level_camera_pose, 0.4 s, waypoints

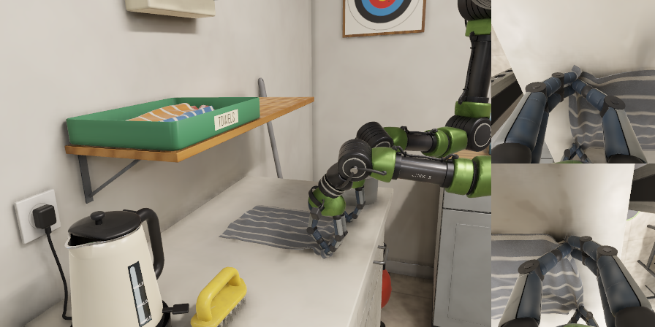R 276 460 1067, 3 100 -1, 87 -4 -49, 0, tips 0 -11 145, 12 1 146, -12 3 147. L 177 460 884, 3 100 -2, -82 3 57, 0, tips 0 7 144, 12 -3 146, -12 -3 146. Base. Camera 482, -1 26 96, 100 5 0
R569615517503600499587496451000t500500500i500500500m500500500 L544615471503600498418503557000t500500500i500500500m500500500 B500500500

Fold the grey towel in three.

R567606517501600500587499451000t500527484i500477487m500477487 L543605471501600500418501557000t500473483i500521488m500522487
